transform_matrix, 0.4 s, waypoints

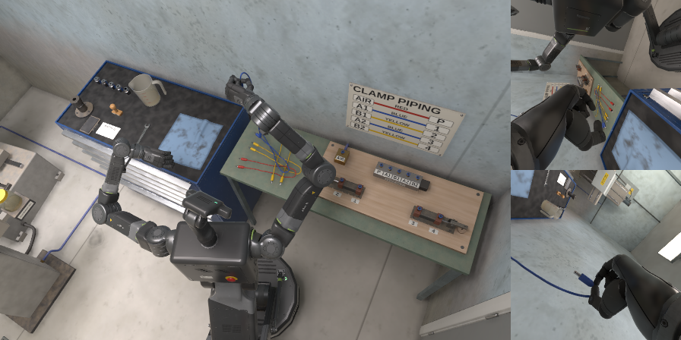R 508 -133 633, 100 1 -9, -1 100 0, 0, tips 18 38 107, 19 52 109, 7 45 62, -10 43 56, -22 42 51. L 422 266 218, 51 -35 -79, 57 82 0, 11, tips 17 -28 107, 18 -66 107, 6 -44 75, -10 -40 66, -21 -39 60. Base. Camera -347 -411 1594, 45 18 -87, 7 -98 -16
right matrix: -0.088 -0.008 0.996 0.508 0.003 1.000 0.009 -0.133 -0.996 0.004 -0.088 0.633; gripper: 0.000; thumb: 0.018 0.038 0.107; index: 0.019 0.052 0.109; middle: 0.007 0.045 0.062; ring: -0.010 0.043 0.056; little: -0.022 0.042 0.051
left matrix: -0.646 0.573 0.505 0.422 0.450 0.820 -0.354 0.266 -0.617 -0.001 -0.787 0.218; gripper: 0.011; thumb: 0.017 -0.028 0.107; index: 0.018 -0.066 0.107; middle: 0.006 -0.044 0.075; ring: -0.010 -0.040 0.066; little: -0.021 -0.039 0.060
base: 0.000 0.000 0.000

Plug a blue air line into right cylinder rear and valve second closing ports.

right thumb: 0.019 0.050 0.100; index: 0.021 0.041 0.102; middle: 0.007 0.045 0.063; ring: -0.010 0.043 0.057
left matrix: -0.645 0.573 0.506 0.422 0.451 0.820 -0.353 0.266 -0.617 0.000 -0.787 0.218; gripper: 0.012; thumb: 0.017 -0.028 0.106; middle: 0.006 -0.043 0.074
